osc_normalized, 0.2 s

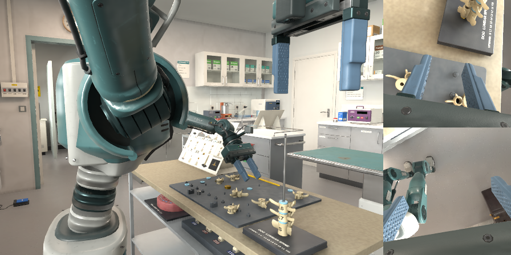R 257 -384 1255, 0 0 -100, 0 -100 0, 110. L 460 94 982, 16 -69 -71, -98 -22 0, 42. Base. Camera -1 -672 1233, 31 95 -10, 95 -31 -1

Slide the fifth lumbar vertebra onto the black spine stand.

[0.000, 0.000, 0.000, 0.000, 0.000, 0.000, -1.00, 0.024, 0.271, -0.047, -0.006, -0.003, 0.085, 0.25, 0.000, 0.000, 0.000]
